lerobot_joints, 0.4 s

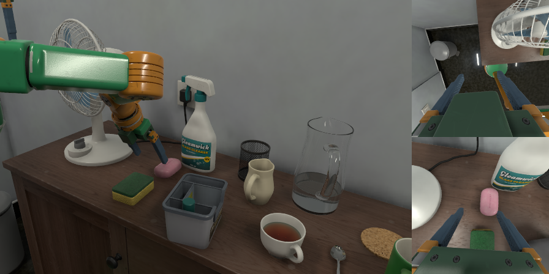R joints 83 46 -110 109 -134 59 78, 444 -163 868, 49 1 -87, 3 -100 1, 80. L joints 148 48 -127 85 -55 103 -151, 347 254 1134, 0 0 -100, 0 -100 0, 80. Torso joints 816. Camera -152 -668 1274, 80 45 -41, 50 -86 4
{"right_j1.pos": 83.4, "right_j2.pos": 46.4, "right_j3.pos": -110.0, "right_j4.pos": 108.8, "right_j5.pos": -134.2, "right_j6.pos": 58.9, "right_j7.pos": 77.8, "right_grip.pos": 100, "left_j1.pos": 148.4, "left_j2.pos": 47.5, "left_j3.pos": -127.1, "left_j4.pos": 85.1, "left_j5.pos": -55.0, "left_j6.pos": 103.4, "left_j7.pos": -150.8, "left_grip.pos": 100, "t1.pos": 816.3}

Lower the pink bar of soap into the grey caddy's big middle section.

{"right_j1.pos": 80.2, "right_j2.pos": 54.9, "right_j3.pos": -111.1, "right_j4.pos": 113.2, "right_j5.pos": -146.0, "right_j6.pos": 54.3, "right_j7.pos": 79.7, "right_grip.pos": 100, "left_j1.pos": 148.3, "left_j2.pos": 47.4, "left_j3.pos": -127.2, "left_j4.pos": 84.9, "left_j5.pos": -55.0, "left_j6.pos": 103.4, "left_j7.pos": -150.9, "left_grip.pos": 100, "t1.pos": 816.3}
